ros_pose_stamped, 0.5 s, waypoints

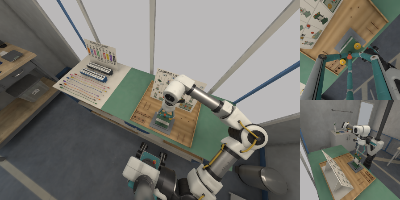R 413 30 226, -1 0 -100, -98 -17 0, 13, tips 0 -14 199, 10 6 199, -11 6 199. Base. Camera 145 23 900, 43 20 -88, 42 -91 0
pose: {position: {x: 0.4134, y: 0.0302, z: 0.2258}, orientation: {x: 0.766, y: -0.643, z: -0.003, w: 0.001}}
gripper: {position: 0.0127}
thumb: {thumb_x: 0.0000, thumb_y: -0.0142, thumb_z: 0.1988}
index: {index_x: 0.0101, index_y: 0.0056, index_z: 0.1993}
middle: {middle_x: -0.0110, middle_y: 0.0060, middle_z: 0.1989}
base: {forward: 0.0000, left: 0.0000, turn_left: 0.000}

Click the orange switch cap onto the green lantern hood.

pose: {position: {x: 0.4148, y: 0.0296, z: 0.2242}, orientation: {x: 0.766, y: -0.643, z: -0.004, w: 0.000}}
gripper: {position: 0.0000}
thumb: {thumb_x: 0.0000, thumb_y: -0.0040, thumb_z: 0.1955}
index: {index_x: -0.0030, index_y: -0.0029, index_z: 0.1943}
middle: {middle_x: 0.0017, middle_y: -0.0022, middle_z: 0.1939}
